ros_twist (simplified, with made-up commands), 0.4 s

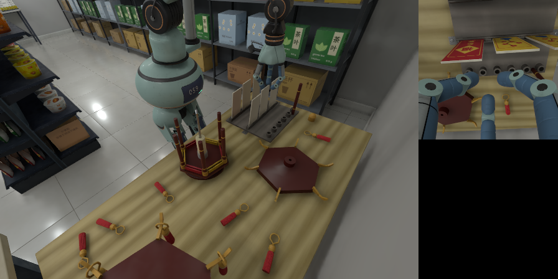R 417 71 191, 1 1 -100, 65 76 1, 27, tips 0 -22 146, 19 11 147, -19 11 146. Base. Camera 651 -595 562, -47 55 -69, 81 58 -8

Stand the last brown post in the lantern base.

twist: {linear: {x: 0.000, y: 0.000, z: 0.000}, angular: {x: 0.00, y: 0.00, z: 0.00}}
gripper: {position: 0.027}
thumb: {thumb_x: 0.000, thumb_y: 0.000, thumb_z: 0.000}
index: {index_x: 0.000, index_y: 0.000, index_z: 0.000}
middle: {middle_x: 0.000, middle_y: 0.000, middle_z: 0.000}
cmd_vel: {linear: {x: 0.008, y: 0.000}, angular: {z: 0.001}}
